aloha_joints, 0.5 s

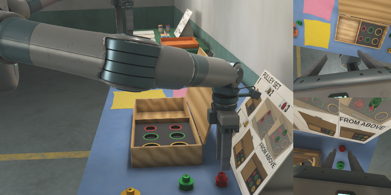R joints 83 53 -100 82 -92 74 -131, 652 -431 881, 1 0 -100, -33 -94 -1, 48. L joints 107 34 -88 108 107 -96 75, 547 138 1172, 0 0 -100, 0 -100 0, 128. Torso joints 760. Base. Camera 177 -1153 1379, 31 89 -33, 94 -34 -4
[1.869, 0.596, -1.536, 1.888, 1.868, -1.683, 1.314, 1.00, 1.451, 0.931, -1.742, 1.440, -1.610, 1.286, -2.285, 0.38, 0.760, 0.000, 0.000, 0.000]

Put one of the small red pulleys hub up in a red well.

[1.870, 0.596, -1.536, 1.888, 1.868, -1.683, 1.314, 1.00, 1.388, 0.911, -1.748, 1.405, -1.632, 1.226, -2.291, 0.31, 0.760, 0.000, 0.000, 0.000]
